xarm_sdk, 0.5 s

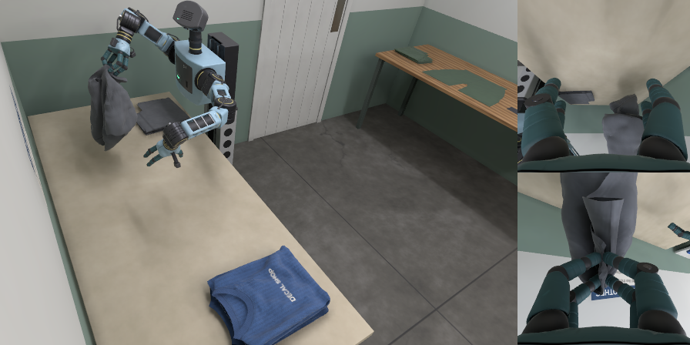R 503 153 450, 56 39 -73, -52 85 6, 0, tips 18 -10 128, 19 6 127, -19 8 128, -19 -7 128. L 434 503 240, 0 -58 -82, 100 0 0, 112, tips 19 66 131, 19 -66 131, -19 -66 131, -19 66 131. Base. Camera 840 1607 1148, -49 -60 -64, -83 55 12
right.set_servo_cartesian([503.5, 153.1, 449.8, 175.7, 42.7, -151.7])
right.set_gripper_position(0)
right.move_thumb(18.0, -9.9, 127.8)
right.move_index(18.6, 5.7, 127.3)
right.move_middle(-18.6, 7.7, 127.9)
right.move_ring(-18.6, -7.5, 128.0)
left.set_servo_cartesian([433.9, 503.4, 239.9, 179.8, 35.2, 90.0])
left.set_gripper_position(850)
left.move_thumb(18.6, 66.1, 131.3)
left.move_index(18.6, -66.4, 131.1)
left.move_middle(-18.6, -66.4, 131.3)
left.move_ring(-18.6, 66.0, 131.1)
base.move(0.0, 0.0, 0.0)

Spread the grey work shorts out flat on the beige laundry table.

right.set_servo_cartesian([503.1, 152.9, 450.5, 175.7, 42.8, -151.7])
right.move_thumb(18.2, 14.9, 112.8)
right.move_index(18.6, -29.0, 99.2)
right.move_middle(-18.6, -28.2, 98.8)
right.move_ring(-18.6, 29.1, 98.1)
left.set_servo_cartesian([433.9, 503.6, 239.8, 179.8, 35.2, 90.0])
left.move_index(18.6, -66.3, 131.2)
left.move_middle(-18.6, -66.3, 131.4)
left.move_ring(-18.6, 65.6, 131.2)
